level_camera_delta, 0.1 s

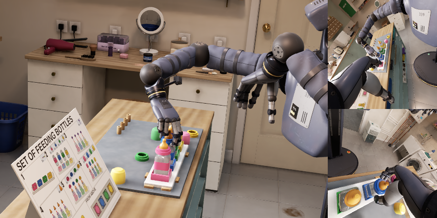R 62 660 1675, 0 100 1, 57 1 -82, 54, tips 15 12 125, 24 81 125, 6 82 126, -10 40 66, -21 39 59. L 285 442 1362, 0 100 0, 36 0 -93, 96, tips 15 12 123, 21 -106 124, 4 -106 125, -13 -107 122, -28 -104 102. Camera 784, 2 32 95, 100 -7 0

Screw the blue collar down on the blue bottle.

R500500499500449500499t500499500i500499500m500500500r500499499l500500499 L500500499500500500500
